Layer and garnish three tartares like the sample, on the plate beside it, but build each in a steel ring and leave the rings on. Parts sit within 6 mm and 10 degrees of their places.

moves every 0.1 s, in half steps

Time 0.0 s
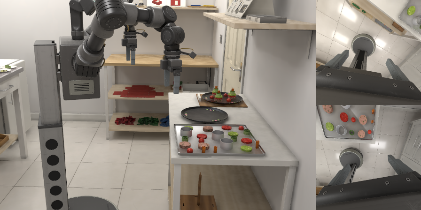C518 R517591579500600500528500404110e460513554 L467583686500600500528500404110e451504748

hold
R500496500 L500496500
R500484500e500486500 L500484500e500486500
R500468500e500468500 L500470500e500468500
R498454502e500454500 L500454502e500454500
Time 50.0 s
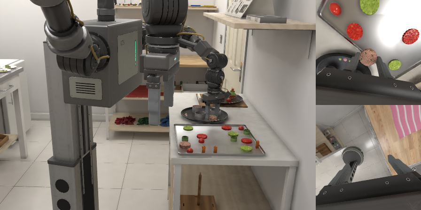C518 R505559412500600500475500403110e443481420 L575647657499600500414499448048e536548692

L534494613
L534494615
L534494615e485494510
L532494613e496490501
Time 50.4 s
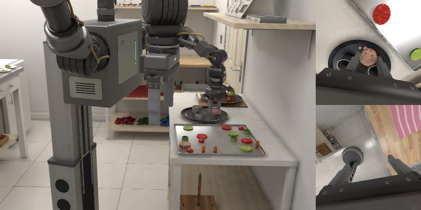C518 R505559412500600500475500403110e443482420 L581646679499600499414499448048e531547696

L530494602
L526496586
L518498563
L515498544
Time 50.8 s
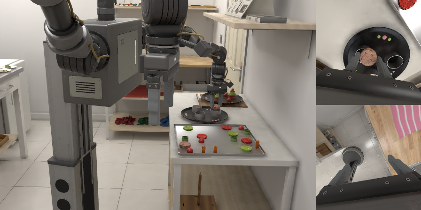C518 R505559412500600500474500403110e443481419 L586646696499600499414499448048e533547694

L507498523
hold
hold
hold
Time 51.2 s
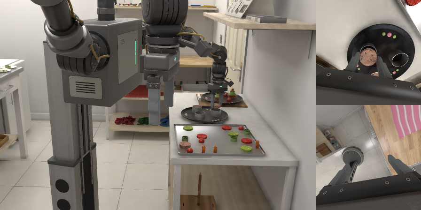C518 R505559412500600500475500403110e443481419 L587645699500600500414500448048e534547694

L500500500500500498500
L500502500
L500514500
L500526498
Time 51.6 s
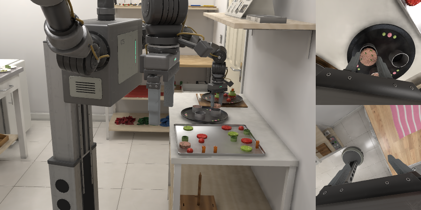C518 R505559412500600500475500403110e443481419 L587646699500600500414500448048e533547694

L500530500
L500526500500500500512
hold
hold
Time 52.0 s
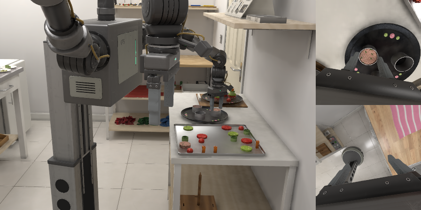C518 R505559412500600500475500403110e443481419 L587651699500600500414500448060e535550693

hold
L498496500
L498482498
L495468491500504500500
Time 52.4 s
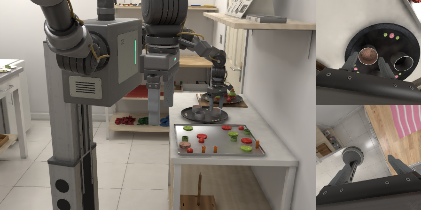C518 R505559412500600500475500403110e443481419 L587650699500600500414500448060e534549693

L486466468500516500500
L471478442500530500497
L458492416500538500500
L451500403500540502500
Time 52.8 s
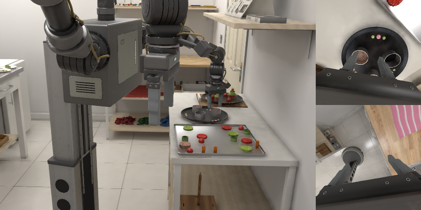C518 R505559412500600500475500403110e443481419 L583646690501600500407501463057e529546697

L450506397500542502500
L450508397500542502500e502494500
L450510397498542500500
L448508397498540500500
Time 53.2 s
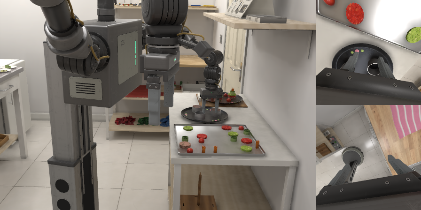C518 R505559412500600500475500403110e443482420 L574647672500600501401500487057e529546697

L448508397498540502500
L448508397500540502500
L448508397500542500500
L450508397500540500500
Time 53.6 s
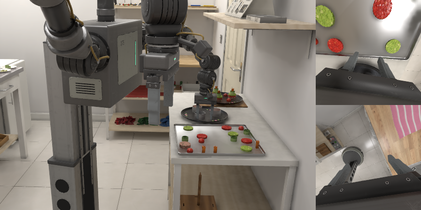C518 R505559412500600500475500403110e443482420 L563648650500600500402500518057e535548693

L450508399498540502500e556506451
L450508399498540502500
L448508399500540500500
L450508397500540500500
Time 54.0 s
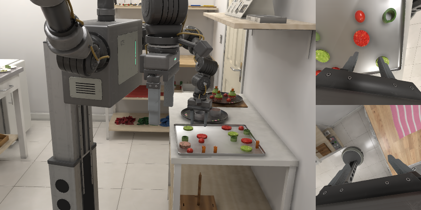C518 R505559412500600500475500403110e443481420 L553650630500600500410500543057e547550682

L450508397500542500500
L450508397500540502500
L448508399500540500500e567524379
L452508401500540500500e560524374
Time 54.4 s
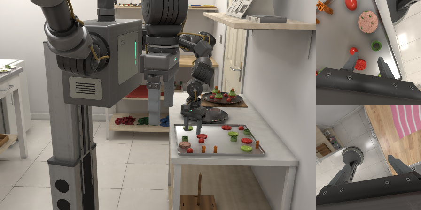C518 R505559412500600500474500403110e443481420 L543652610500600500425500566057e561555661

L456506412500542500500e547522381
L461506425500542502500e533520395
L472504446500540500500
L480504463500538500500
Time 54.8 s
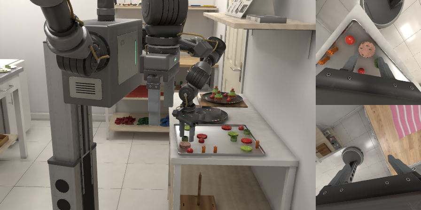C518 R505559412500600500474500403110e443481420 L536653595500600500447500585057e568559640

L490502483498524500500
L497500494
L500500500500502500500
hold
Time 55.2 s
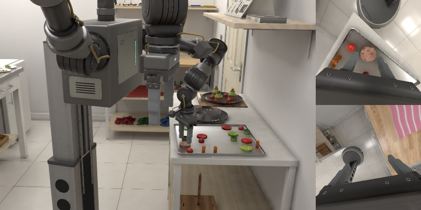C518 R505559412500600500475500403110e443481420 L535653592500600500456500590057e568560637

L500500500500500500500
L500506500
L500520502
L502528502500500500497
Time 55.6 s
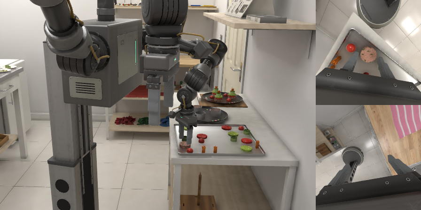C518 R505559412500600500475500403110e443481420 L535655592500600500456500590057e568561637

L502528502
L502518500
L500508500
hold
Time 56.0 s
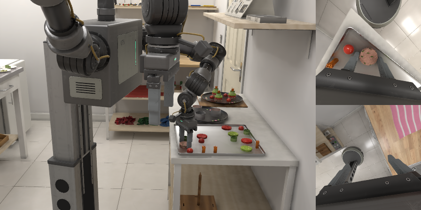C518 R505559412500600500475500403110e443481420 L535659592500600500456500590054e567564638

hold
L498500500500500500497
L500500500500500500496
hold
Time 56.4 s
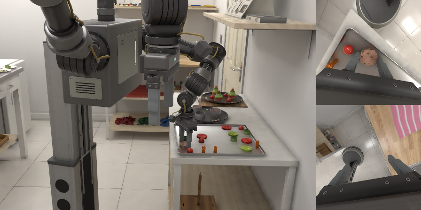C518 R505559412500600500474500403110e443481420 L535659592500600500456500590050e567564638

L500500500500500500497
hold
hold
L500488502
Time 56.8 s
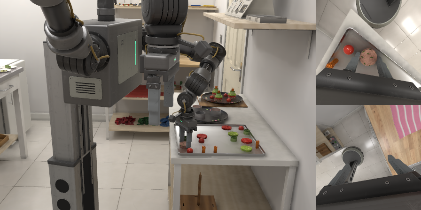C518 R505559412500600500475500403110e443481420 L535659592500600500456500590048e567564638

L500466504
L507448521500498500497
L518448553500492500496
L525462588500486500509e472452615
